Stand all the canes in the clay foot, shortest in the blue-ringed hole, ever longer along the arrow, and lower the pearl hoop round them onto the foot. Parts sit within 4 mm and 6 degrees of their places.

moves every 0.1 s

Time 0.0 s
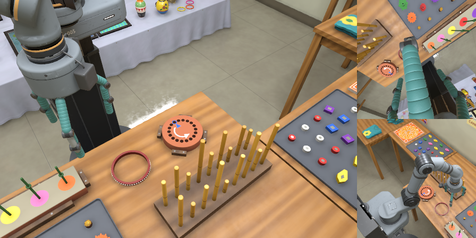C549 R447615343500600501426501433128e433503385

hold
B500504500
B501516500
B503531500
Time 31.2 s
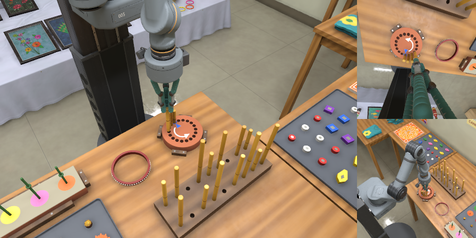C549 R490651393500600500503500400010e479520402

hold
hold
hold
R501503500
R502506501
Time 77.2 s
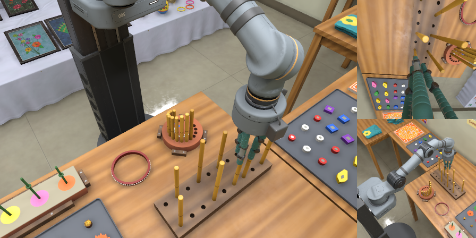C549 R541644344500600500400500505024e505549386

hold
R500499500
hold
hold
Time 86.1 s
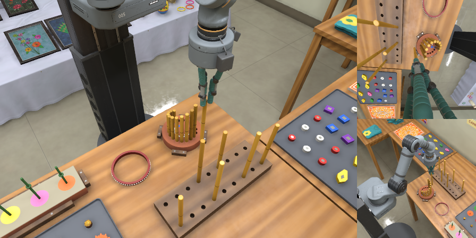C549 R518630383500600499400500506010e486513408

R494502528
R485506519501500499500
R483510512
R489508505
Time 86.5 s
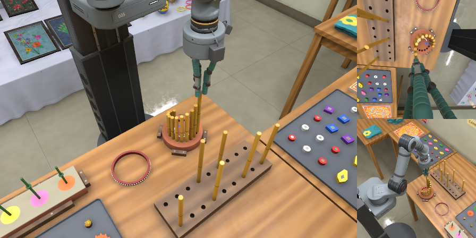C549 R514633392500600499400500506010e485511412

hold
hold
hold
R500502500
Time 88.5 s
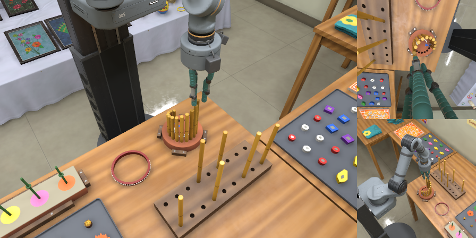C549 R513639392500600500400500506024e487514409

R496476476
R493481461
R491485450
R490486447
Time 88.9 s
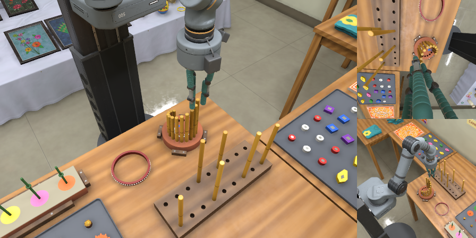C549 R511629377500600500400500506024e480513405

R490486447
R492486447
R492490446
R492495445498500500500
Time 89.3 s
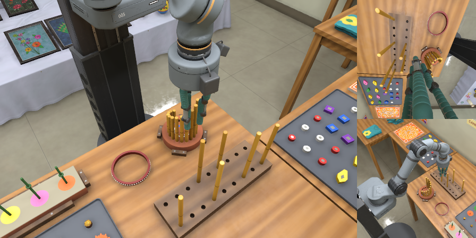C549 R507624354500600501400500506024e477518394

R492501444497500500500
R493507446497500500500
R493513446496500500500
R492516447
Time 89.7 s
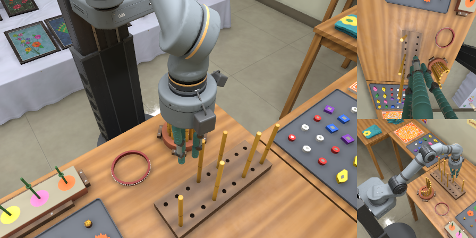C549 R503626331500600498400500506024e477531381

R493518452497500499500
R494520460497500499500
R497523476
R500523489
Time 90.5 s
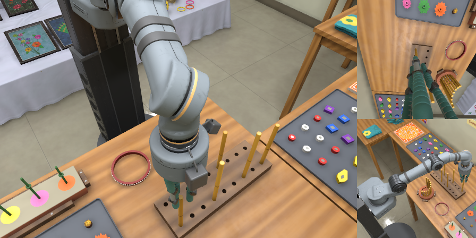C549 R501639314501600496400502506024e478552371

hold
hold
hold
R500500501500500500484
hold
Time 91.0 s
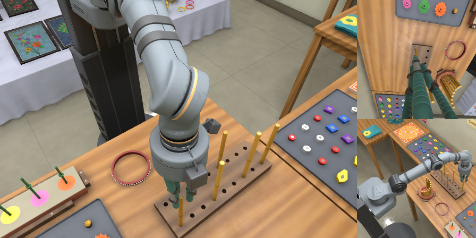C549 R501639315501600495400502506021e478551371

hold
hold
hold
hold
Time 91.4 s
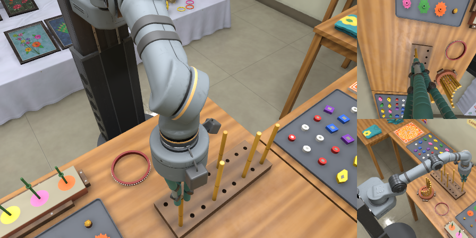C549 R501639315501600495400502506011e478551371

R500500500500500500496
hold
R500492500
R500478500
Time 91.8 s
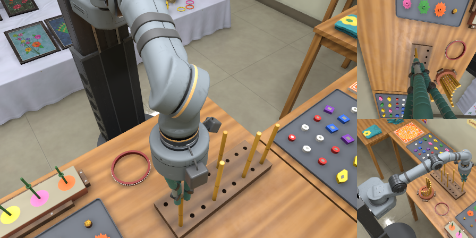C549 R501637315501600495400502506010e478550371

R501470505
R502472514
R505480528
R507488542e495458525
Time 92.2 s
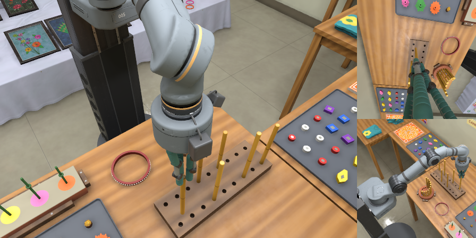C549 R503626323501600495400502506010e477538376

R508494551e495460529
R507497556
R509498557502500500500
R511500556
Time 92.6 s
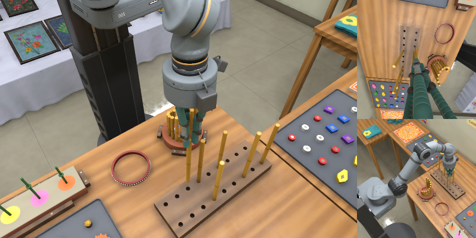C549 R506624346502600494400502506010e476521390

R513502555
R516504553
R518504552
R520505552502500500500
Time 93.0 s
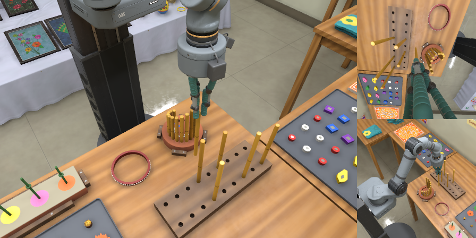C549 R513626369501600495400501506010e480514402

R521505552
R520504552
R515504548
R505504539
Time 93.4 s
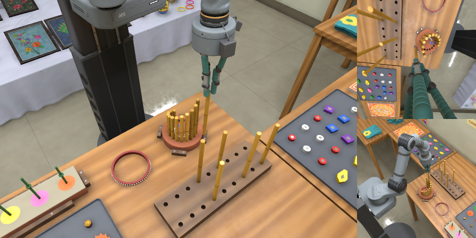C549 R521628390501600495400501506010e486510413

R493506528
R480509518
R478508509
R487504503
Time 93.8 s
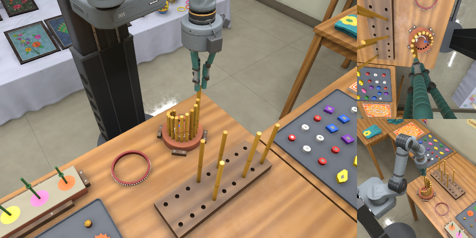C549 R513631397501600496400502506010e484508416

hold
hold
hold
R500503499
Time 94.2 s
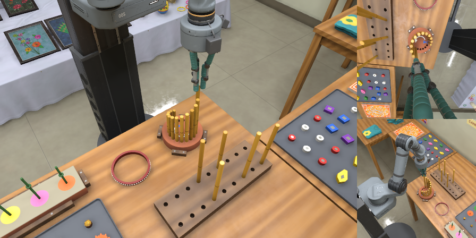C549 R513631397501600496400501506010e483508416

R501506499
R501508499
R501510500
R499514501
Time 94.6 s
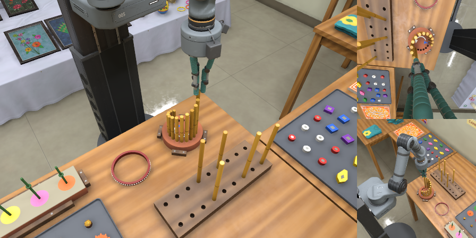C549 R514635396501600496400501506010e486510415

R499515501
R500510500
hold
R500501500
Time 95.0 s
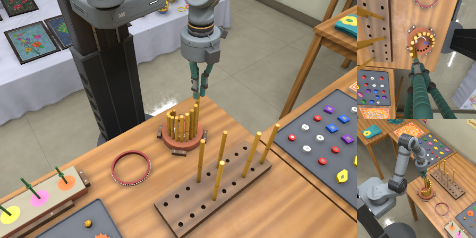C549 R514638396501600496400501506010e488512413

hold
R500501500500500500513
hold
hold
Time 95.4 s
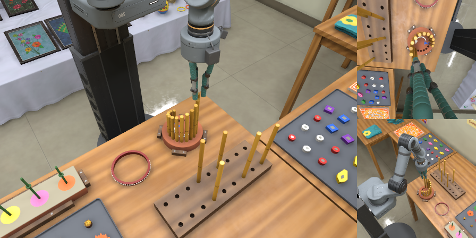C549 R514639396501600496400501506021e489513413

hold
R500497500
R500488499
R501479497
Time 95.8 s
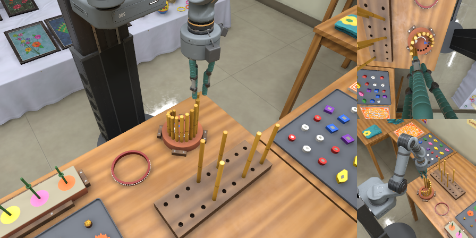C549 R514635396501600496400501506024e487511414

R505480488
R509487477
R514494465
R518497457
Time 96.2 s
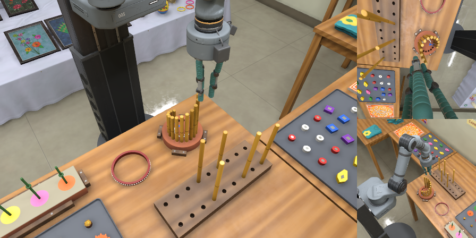C549 R518630385501600497400501506024e485511411

R520498455
R520498456501500500500
R519498456501500501500
R517499457501500501500
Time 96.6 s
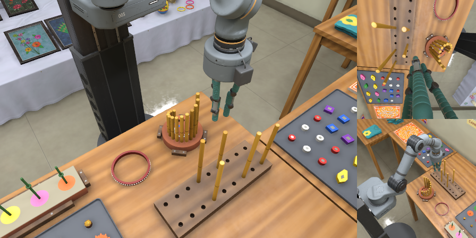C549 R527629366500600499400500506024e491519401

R513505467501500500500
R509511479
R505516490
R502518497
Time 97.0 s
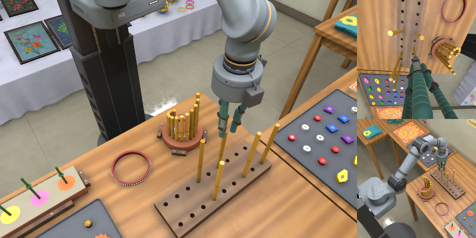C549 R530635358500600501400500506024e495528394

R501512499
hold
R500500500
hold
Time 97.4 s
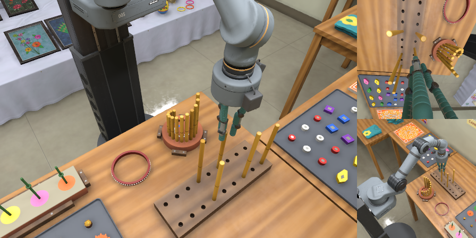C549 R530637358500600500400500506024e496529393

hold
R501500501
R501500501500500500484
hold
hold
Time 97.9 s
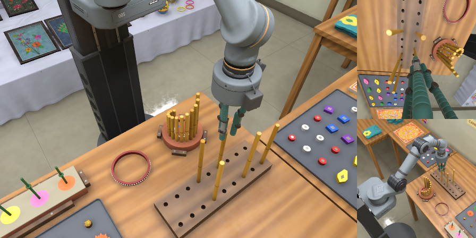C549 R530637358500600500400500506020e496529393

hold
hold
hold
hold
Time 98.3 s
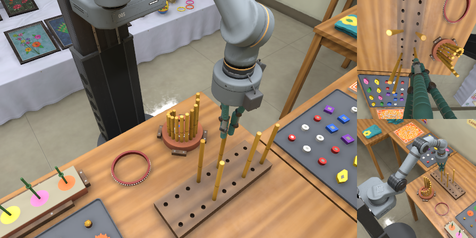C549 R530637358500600500400500506011e496529393

R500500500500500500496
R500498500500500500504
R499488500
R499476501
R499471504
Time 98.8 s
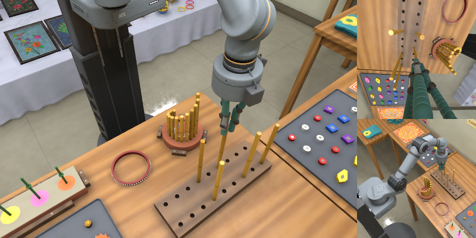C549 R530632358500600500400500506010e495526395

R498474509
R496484522
R494494535e490483519
R492500544
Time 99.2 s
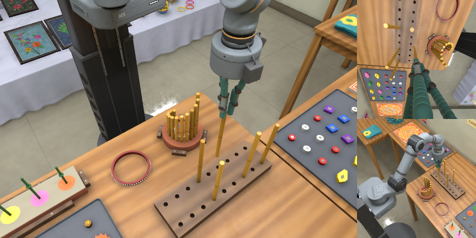C549 R529624367500600499400500506010e491519401

R490502548
R490503548
R490503548
R490502547
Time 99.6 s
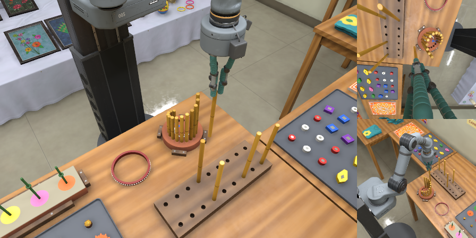C549 R524625388500600499400500506010e487511412

R488502544
R484502530
R479503515
R478507503
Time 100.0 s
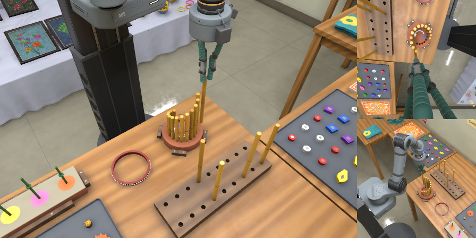C549 R517626401500600499400500506010e483507419

R482510498
R490507498501500500500
R497502499
hold
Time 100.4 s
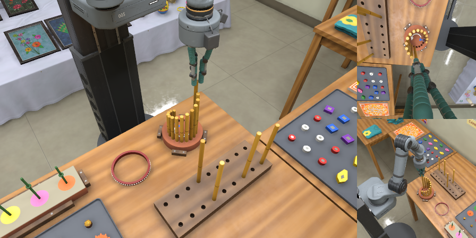C549 R512629401500600500400500506010e481507417

hold
R501502499
R501505498
R501508499
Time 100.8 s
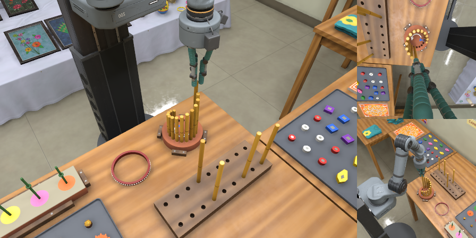C549 R512630400500600500400500506010e482508417

R501510499
R500513500
R499515500
R499511500
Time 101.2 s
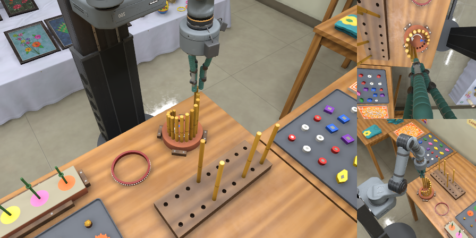C549 R512635400500600500400500506010e486511415

hold
hold
hold
R500500500500500500513
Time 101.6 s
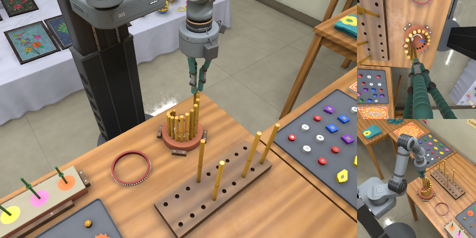C549 R512636400500600500400500506010e486511414

hold
hold
hold
R501498500
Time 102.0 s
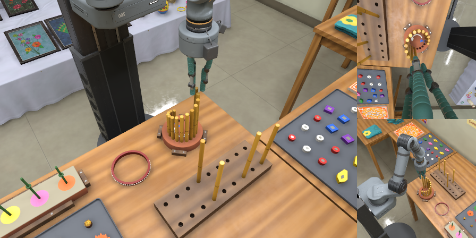C549 R512636400500600500400500506024e486511414

R502488499
R505477496
R515479488
R527489480
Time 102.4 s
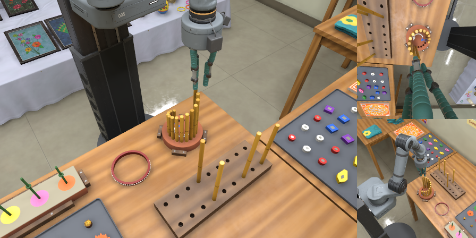C549 R515629398501600500400501506024e484508416

R538497472
R544499468
R545499467
R545498467
